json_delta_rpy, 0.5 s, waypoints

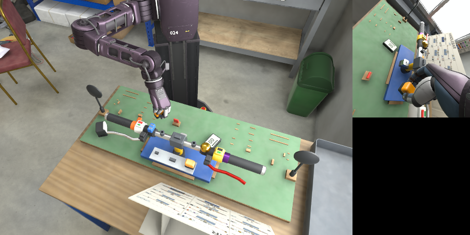R 517 -138 1039, -8 -28 -96, 84 49 -22, 19, tips 13 24 104, 19 56 105, 4 55 105, -8 34 49, -18 34 43. Base. Camera 1063 -110 1725, -59 4 -80, 12 99 -5

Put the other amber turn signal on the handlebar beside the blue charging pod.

{"arm": {"position": {"x": 67.0, "y": -28.6, "z": 40.0}, "rotation": {"roll": -0.3, "pitch": 0.6, "yaw": -31.6}, "grip": 0.05, "thumb": {"thumb_x": 3.1, "thumb_y": 27.3, "thumb_z": -11.3}, "index": {"index_x": -1.5, "index_y": -14.7, "index_z": -4.9}, "middle": {"middle_x": -0.1, "middle_y": -14.5, "middle_z": -6.3}, "ring": {"ring_x": -0.1, "ring_y": 0.1, "ring_z": -0.1}, "little": {"little_x": 0.3, "little_y": 0.1, "little_z": -0.2}}, "base": {"forward": -0.5, "left": -0.3, "turn_left": 0.0}}
